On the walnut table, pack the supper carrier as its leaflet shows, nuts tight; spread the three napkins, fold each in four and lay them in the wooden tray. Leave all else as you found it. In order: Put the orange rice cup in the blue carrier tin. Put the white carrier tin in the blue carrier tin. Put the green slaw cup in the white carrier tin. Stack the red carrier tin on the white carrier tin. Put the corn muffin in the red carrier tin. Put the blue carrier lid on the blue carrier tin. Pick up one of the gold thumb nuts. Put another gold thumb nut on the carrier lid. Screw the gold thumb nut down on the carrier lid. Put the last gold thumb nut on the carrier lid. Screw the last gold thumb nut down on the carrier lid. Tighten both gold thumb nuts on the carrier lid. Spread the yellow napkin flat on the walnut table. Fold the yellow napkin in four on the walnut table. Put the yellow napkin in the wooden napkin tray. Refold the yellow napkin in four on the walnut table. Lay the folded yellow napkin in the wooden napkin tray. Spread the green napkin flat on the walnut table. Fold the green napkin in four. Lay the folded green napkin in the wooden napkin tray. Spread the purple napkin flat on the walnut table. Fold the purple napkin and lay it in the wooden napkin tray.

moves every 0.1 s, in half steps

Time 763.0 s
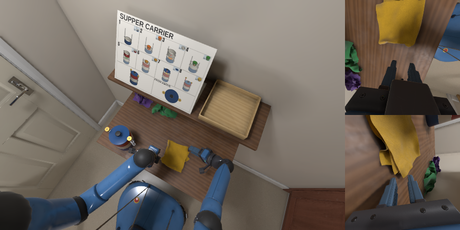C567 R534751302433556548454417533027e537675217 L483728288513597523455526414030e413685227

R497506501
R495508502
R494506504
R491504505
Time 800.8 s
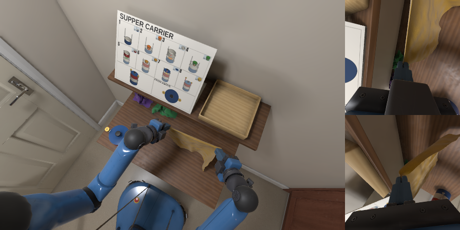C567 R554680286491563577469571437002e519685188 L499688316548572550468568434002e423685236

R517522515510512487500 L497484516522490504500
R517518515511510485500 L499488517523490502500
R517514517510510487500 L500492518522490499500
R517510517510508489500 L501496521521490499500
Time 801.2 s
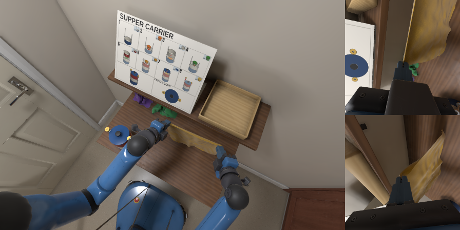C567 R557684290501558582472579445002e516685183 L500686319544563564471578444002e422685234

R517508517512508488500 L503500521519492498500
R517508515512508488500 L503502521519492498500
R516506512511506490500 L501502521516492499500
R513504510508506493500 L504502515512492497500
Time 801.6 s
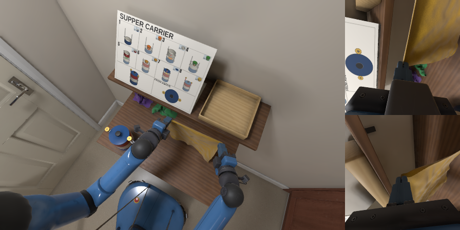C567 R560686293508550586476585453002e514685181 L501686324541553574476585453002e421685233

R509502509505504494500 L502502510510494498500
R506500505504502495500 L501502507
hold
hold
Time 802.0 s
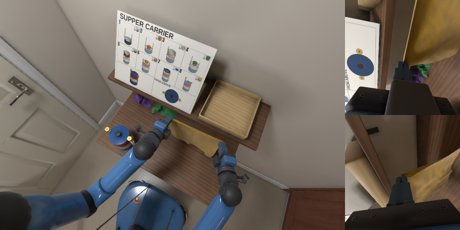C567 R561686294510548587478587455002e514685180 L502686325541550576477586455002e421685232

R503500499500502500500
hold
hold
hold
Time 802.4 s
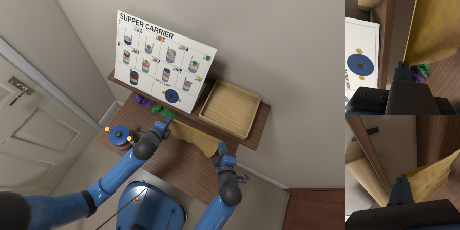C567 R561686294510548587477587455002e514685180 L502686325541550576477586455002e421685233

hold
hold
hold
L497500501
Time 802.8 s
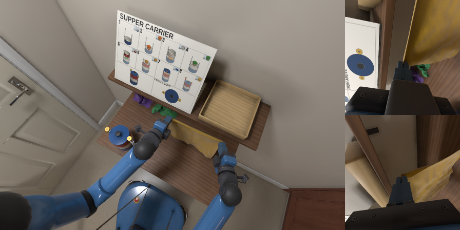C567 R561686294510548587477587455002e514685180 L502686325541550576477586455002e421685233

hold
hold
hold
hold
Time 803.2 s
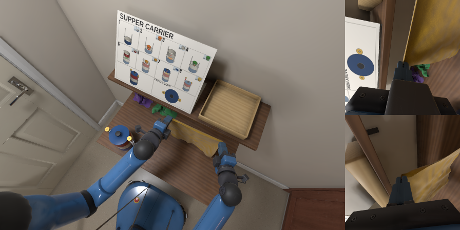C567 R561686294510548587477587455002e514685180 L502686325541550576477586455002e421685233

hold
hold
hold
hold
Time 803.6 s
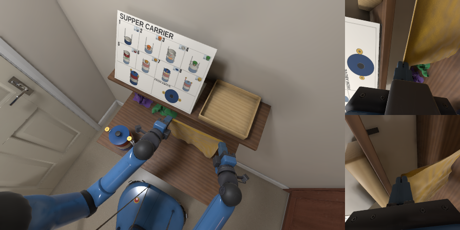C567 R561686294510548587477587455002e514685180 L502686325541550576477586455002e421685233

hold
hold
hold
hold
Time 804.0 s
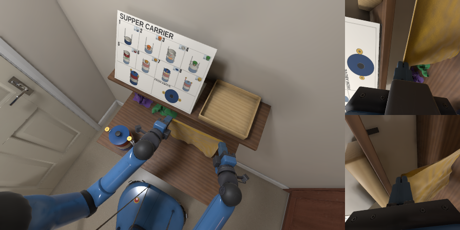C567 R561686294510548587477587455002e514685180 L502686325541550576477586455002e421685233

hold
hold
hold
hold
